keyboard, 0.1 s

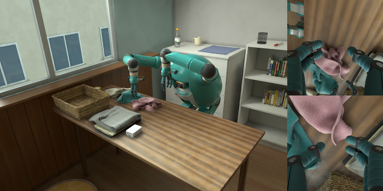R -103 676 1587, -1 100 0, -13 0 -99, 41, tips 0 -29 146, 12 29 146, -12 28 147. L 124 602 1502, 0 100 1, -53 0 -85, 49, tips 0 34 146, 12 -33 147, -12 -33 147. Base. Camera 1557, -2 40 92, 100 6 0

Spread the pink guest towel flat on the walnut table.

R> f13
